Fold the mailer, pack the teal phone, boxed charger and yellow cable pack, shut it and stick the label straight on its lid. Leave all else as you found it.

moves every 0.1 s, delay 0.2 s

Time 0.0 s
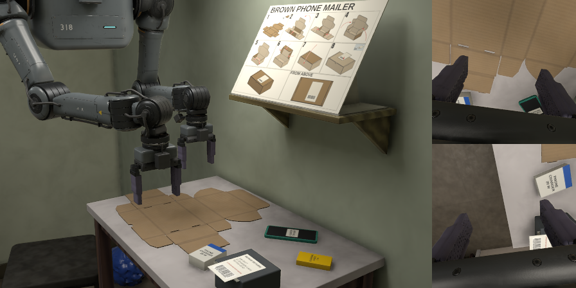C517 R463617507500600500584500555094e386563553 L485621588500600500584500555094e435573664

hold
R500497500 L500497500
R500490500e500491500 L500490500e500491500
R500482500e500482500 L500482500e500482500
R500477500e500478500 L501477500e500478500
R500477500e500479500 L500476500e500479500
R500479500e500479500 L500478500e500480500
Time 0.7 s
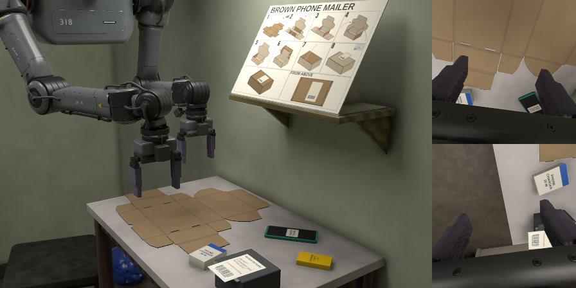C517 R464611507500600500584500555094e386559553 L485615588500600500584500555094e435569664

R500484500e500480500 L500485500e500480500
Re500487500 L500494500e500487500
hold
hold
hold
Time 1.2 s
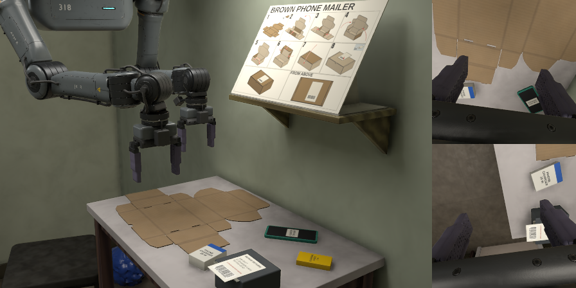C517 R463603506500600500584500555094e386549553 L485607588500600500584500555094e435559664

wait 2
L499499498
L498499493499500499500
L496498487498499498500
L492497481497499498500
L488497475495499497500
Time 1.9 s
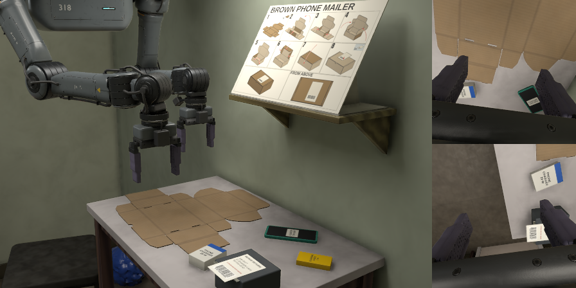C517 R463603507500600500584500555094e386549553 L485607587501600499584500555094e436559664

L484496471494499497500
L479496468494498497500
L474497467493498498500
L469498469492498498500
L462500473492498499500
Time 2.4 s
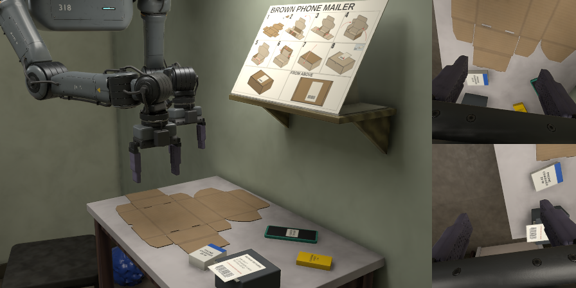C517 R463603507500600500584500555094e386549553 L477605573506599491582500557094e445560664

L458503479493498500500
L454507486493498501500
L451511495494498503500
L451515505496497504500
L452519515497497505500e526494503
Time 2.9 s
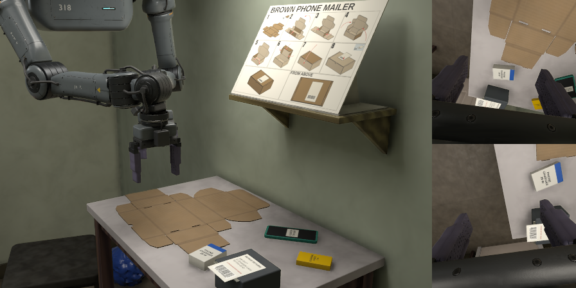C517 R463603506500600500584500555094e386549553 L459606561509597479580506560094e460560663

L456523525499497505500e529492505
L460526536501496506500e526492506
L464527542502495506500e523491507
L472526547503495506500e523490507
L478525551505495505500e521489507
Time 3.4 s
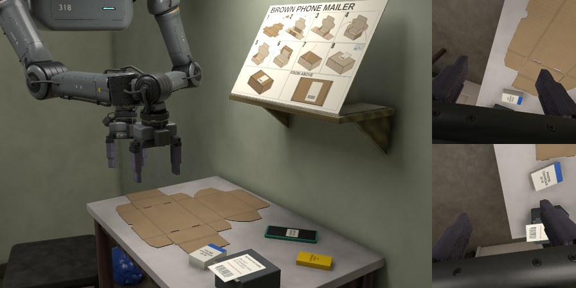C517 R464603506500600500584500555094e386549553 L434616569503597474575514564094e475556663

L484524553506495505500e519489507
L488522552506495504500e518489507
L493518549506495503500e515490506
L496514543506495503500e513491505
L499511537505495502500e511493505
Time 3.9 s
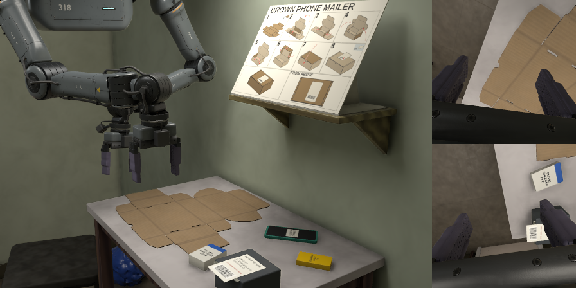C517 R463603507500600500584500555094e386549553 L421631599496598483566515573094e487550665

L500508529504497501500e508495504
L499505520503498501500e505496503
L500503510502499501500e502497502
hold
hold
